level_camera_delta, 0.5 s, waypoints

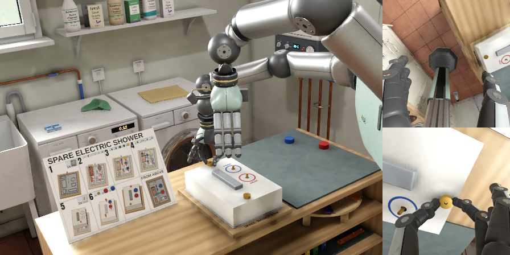R 22 784 1533, 0 100 -1, -83 0 55, 19, tips 0 -20 144, 23 81 144, 0 17 146, -23 85 142. L 64 464 1027, 0 100 0, 5 0 100, 126, tips 0 76 145, 23 -74 147, 0 -74 147, -23 -74 147. Base. Camera 903, -2 38 92, 100 6 0

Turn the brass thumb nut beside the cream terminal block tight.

R500501500500573500503t500498500i500502499m500502500r500500501 L500500500500500500500 B500500500
